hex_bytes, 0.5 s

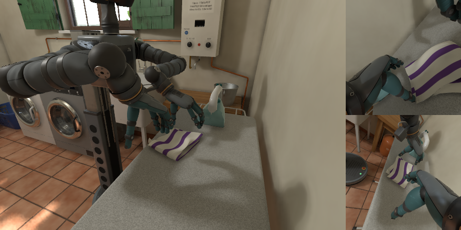R -71 243 394, -4 100 -5, 59 7 81, 96, tips 15 -12 123, 21 106 124, 4 107 125, -13 107 122, -28 104 102. L 53 304 581, 21 98 5, -87 16 47, 96, tips 15 9 124, 21 -102 125, 4 -102 125, -13 -103 122, -28 -100 105. Camera 1230, 0 42 91, 100 -1 0

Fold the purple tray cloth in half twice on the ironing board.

7FF8057FE80080080000080080080080080080080080080080080080080080080081A8668E38258047FA000800800800800800800800800800800800800800800800
